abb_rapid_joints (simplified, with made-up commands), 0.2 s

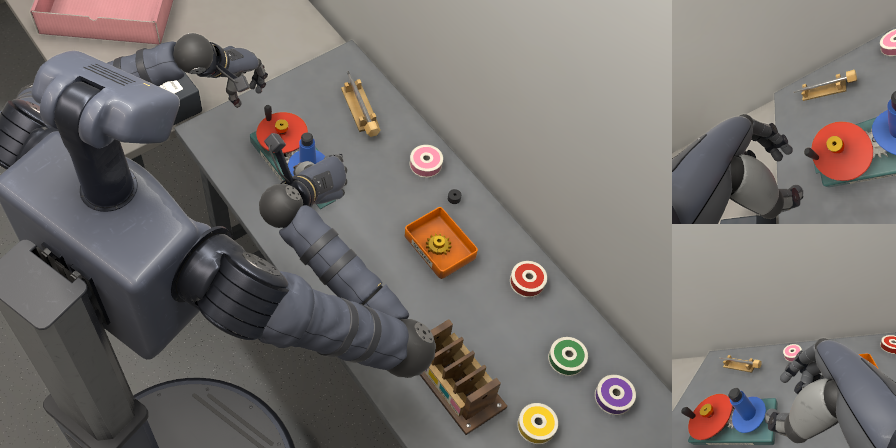R joints 36 36 -66 137 -3 -89 125, 453 -44 238, 41 60 -69, 83 -55 1, 22, tips 15 21 124, 15 72 125, 6 43 74, -10 40 66, -21 39 60. L joints 32 40 -37 112 29 -81 41, 543 210 169, 0 0 -100, -100 4 0, 38, tips 15 -20 124, 24 -74 126, 6 -74 125, -10 -40 66, -22 -39 59. Torso joints 816. Base. Camera -386 -749 1732, 43 33 -84, 62 -79 0
T_ROB_R: MoveAbsJ [35.7,35.9,-66.4,137.3,-3.4,-88.9,124.5], v10, fine, tool0;
T_ROB_R: g_MoveTo 22.3;
T_ROB_R: Set_thumb [15.1,20.6,124.2];
T_ROB_R: Set_index [15.0,72.3,125.1];
T_ROB_R: Set_middle [6.5,43.5,74.0];
T_ROB_R: Set_ring [-9.8,40.0,66.0];
T_ROB_R: Set_little [-21.2,38.9,59.8];
T_ROB_L: MoveAbsJ [31.6,40.3,-37.2,112.5,28.5,-81.2,40.9], v10, fine, tool0;
T_ROB_L: g_MoveTo 38.3;
T_ROB_L: Set_thumb [15.5,-20.4,124.3];
T_ROB_L: Set_index [23.8,-73.8,125.5];
T_ROB_L: Set_middle [6.1,-73.6,125.1];
T_ROB_L: Set_ring [-10.0,-39.9,66.1];
T_ROB_L: Set_little [-21.6,-39.1,59.3];
Set_torso [816.5];
Set_base [0.0,0.0,0.0];

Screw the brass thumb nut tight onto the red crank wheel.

Stop;
